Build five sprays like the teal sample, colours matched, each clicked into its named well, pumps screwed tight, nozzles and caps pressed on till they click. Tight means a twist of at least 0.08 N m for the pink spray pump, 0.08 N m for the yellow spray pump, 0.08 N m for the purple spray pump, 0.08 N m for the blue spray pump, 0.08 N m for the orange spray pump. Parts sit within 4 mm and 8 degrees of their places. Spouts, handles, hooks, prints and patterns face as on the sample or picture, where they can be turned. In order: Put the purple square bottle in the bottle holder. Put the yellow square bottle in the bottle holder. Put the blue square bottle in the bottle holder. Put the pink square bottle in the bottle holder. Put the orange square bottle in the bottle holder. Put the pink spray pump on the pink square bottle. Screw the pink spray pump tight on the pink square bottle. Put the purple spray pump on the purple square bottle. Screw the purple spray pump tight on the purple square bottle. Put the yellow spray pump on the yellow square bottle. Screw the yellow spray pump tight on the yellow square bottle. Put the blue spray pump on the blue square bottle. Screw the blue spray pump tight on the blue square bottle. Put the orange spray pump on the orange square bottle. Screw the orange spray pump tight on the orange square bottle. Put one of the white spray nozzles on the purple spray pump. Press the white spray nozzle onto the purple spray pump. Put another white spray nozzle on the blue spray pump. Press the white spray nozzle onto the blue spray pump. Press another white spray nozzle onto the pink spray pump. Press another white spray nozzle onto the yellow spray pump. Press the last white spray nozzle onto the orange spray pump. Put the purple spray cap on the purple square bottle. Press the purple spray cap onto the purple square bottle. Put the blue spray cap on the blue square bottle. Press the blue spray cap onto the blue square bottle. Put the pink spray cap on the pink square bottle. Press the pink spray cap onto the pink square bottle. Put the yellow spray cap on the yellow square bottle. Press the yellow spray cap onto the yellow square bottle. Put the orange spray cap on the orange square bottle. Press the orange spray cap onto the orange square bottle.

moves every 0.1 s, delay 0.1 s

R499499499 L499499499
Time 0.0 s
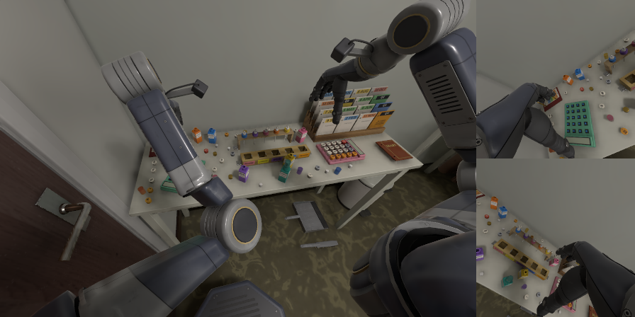C547 R560565358500600500479500598096t515488623i521606624m504606625r487607622l472604602e614560292 L456583350500600500521500402096t515512623i521394624m504394625r487393622l472396602e497582282 E488547

B501497500
B504490500
B508480499
B512470499
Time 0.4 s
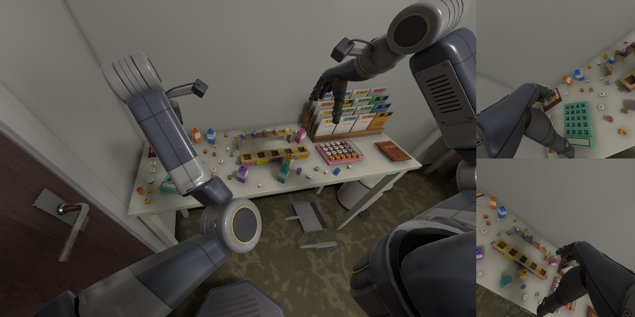C547 R561565359500600500479500598096t515488623i521606624m504606625r487607622l472604602e614561292 L456582350500600500521500402096t515512623i521394624m504394625r487393622l472396602e497582282 E488547

B515462499
L503500500 B517455499
B519449498
R500499497 B521445498
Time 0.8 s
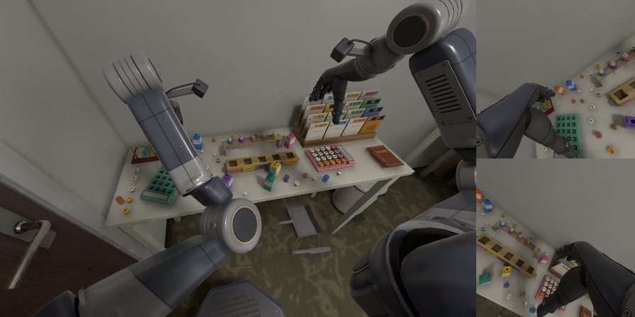C547 R561565359500600500479500598096t515488623i521606624m504606625r487607622l472604602e614560292 L456583350500600500521500402096t515512623i521394624m504394625r487393622l472396602e497582282 E488547

B522443498
B522443498
L499500499 B522444498
B521447498
